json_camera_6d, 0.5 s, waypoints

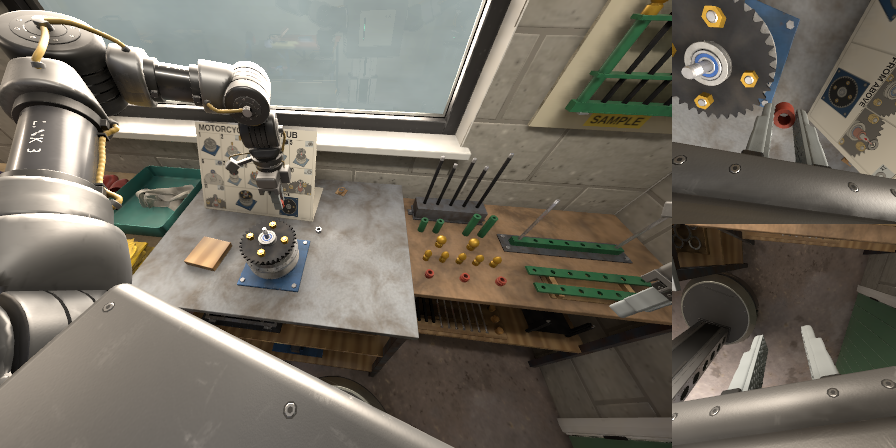R 478 130 356, 0 66 75, 98 -14 12, 39. L -161 -63 633, 0 65 76, 0 -76 65, 22. Base. Head 22 49. Camera 604, 0 -66 -75
{"right": {"position": [0.478, 0.130, 0.356], "rotation": [-0.183, -0.740, 0.647, 0.983, -0.140, 0.118], "gripper": 0.039}, "left": {"position": [-0.161, -0.063, 0.633], "rotation": [-1.000, -0.004, 0.001, 0.004, -0.757, 0.653], "gripper": 0.022}, "base": [0.000, 0.000, 0.000], "head": [0.391, 0.852]}

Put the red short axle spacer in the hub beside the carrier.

{"right": {"position": [0.477, 0.130, 0.356], "rotation": [-0.183, -0.741, 0.647, 0.983, -0.140, 0.118], "gripper": 0.039}, "left": {"position": [-0.181, -0.016, 0.554], "rotation": [-1.000, -0.004, 0.001, 0.004, -0.753, 0.658], "gripper": 0.000}, "base": [0.000, 0.000, 0.000], "head": [0.390, 0.852]}
